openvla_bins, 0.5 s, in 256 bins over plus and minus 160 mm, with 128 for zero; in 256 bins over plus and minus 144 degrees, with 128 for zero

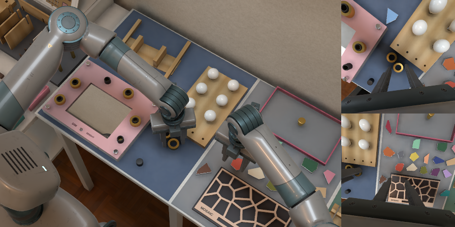R 187 142 1431, 1 47 88, 82 50 -28, 48. L 9 88 1554, 1 47 88, 99 -16 7, 48. Base. Camera 2226, -2 -47 -88

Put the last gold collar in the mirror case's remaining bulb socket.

128 128 128 128 128 128 96 128 132 136 128 128 128 96 128 128 128
